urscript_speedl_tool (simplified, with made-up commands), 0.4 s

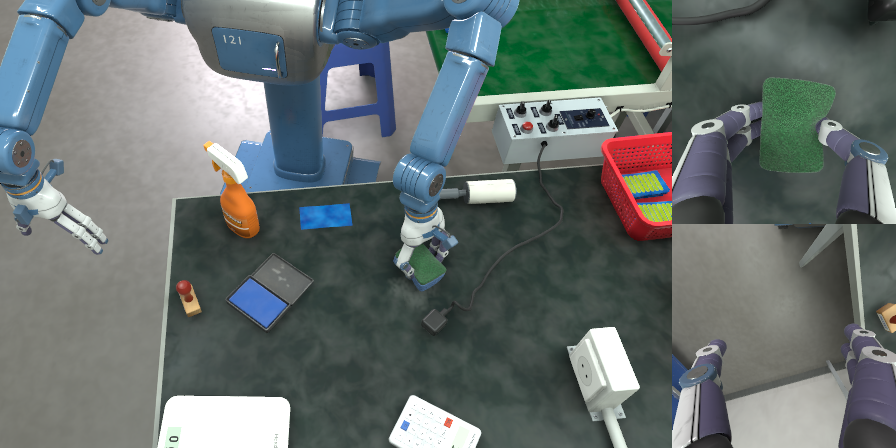R -511 883 597, 0 100 0, 98 0 -21, 126, tips 0 -75 146, 12 74 147, -12 74 147. L 177 1006 614, 14 98 -14, -79 3 -61, 48, tips 0 39 146, 12 -26 147, -12 -26 147. Camera 1776, 0 82 58, 100 0 0

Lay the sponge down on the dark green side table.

right: speedl(in_tool([0.000, 0.000, 0.000, 0.00, 0.00, 0.00]), a=5)
right: rq_move(0)
right: set_thumb([0.000, 0.000, 0.000])
right: set_index([0.000, 0.000, 0.000])
right: set_middle([0.000, 0.000, 0.000])
left: speedl(in_tool([0.052, 0.071, 0.009, 0.00, 0.00, 0.00]), a=5)
left: rq_move(196)
left: set_thumb([0.000, -0.005, -0.002])
left: set_index([0.000, 0.005, -0.002])
left: set_middle([0.000, 0.004, -0.003])
